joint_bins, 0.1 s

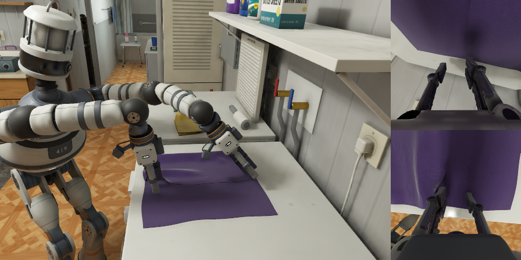R joints 138 -7 73 39 -57 -85 -5, 547 45 887, 8 17 -98, 75 -66 -6, 42. L joints 135 12 59 36 -91 -60 76, 736 263 901, 62 29 -73, -65 71 -27, 42. Torso joints 351. Camera 1033 -398 1375, -55 71 -44, 78 62 3

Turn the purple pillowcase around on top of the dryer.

130 131 129 132 129 130 129 89 132 130 127 134 128 126 130 90 128
